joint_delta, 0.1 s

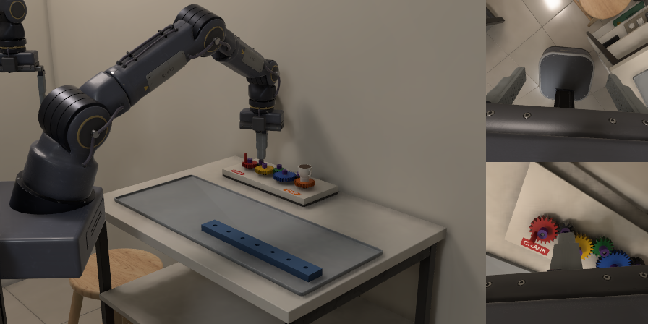R joints 43 50 5 55 -21 64 -18, 488 -592 71, 0 1 -100, -26 -97 0, 0. L joints -34 34 -6 91 -15 67 37, 447 26 241, 0 0 -100, 0 -100 0, 110. Torso joints 537. Base. Camera -1173 -498 615, 95 -2 -32, -3 -100 -1

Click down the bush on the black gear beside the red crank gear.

R527462499567503464485500 L499498500502500499501500 B500500500
